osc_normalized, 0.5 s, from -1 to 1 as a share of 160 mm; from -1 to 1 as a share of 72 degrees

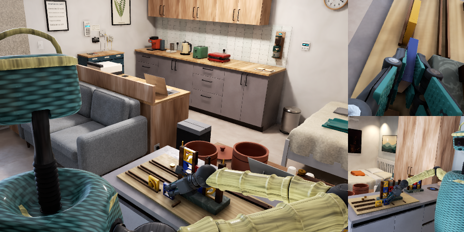R 659 -176 58, 43 63 -64, 82 -57 0, 11. Base. Camera -429 -320 821, 93 12 -36, 15 -99 4

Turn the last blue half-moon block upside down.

[0.002, 0.005, 0.113, -0.019, 0.013, 0.000, 1.00, 0.000, 0.000, 0.000]
